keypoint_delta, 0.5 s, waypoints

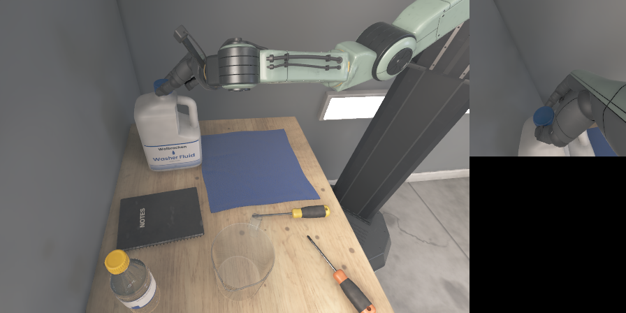R -157 324 562, -79 61 11, 15 0 99, 26, tips 19 24 149, 20 84 150, 8 54 76, -14 51 67. Camera 594, 4 72 70, 100 -5 0

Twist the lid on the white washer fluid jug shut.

R497499501502503496503502504t500499500i500501500m500500501r500500500
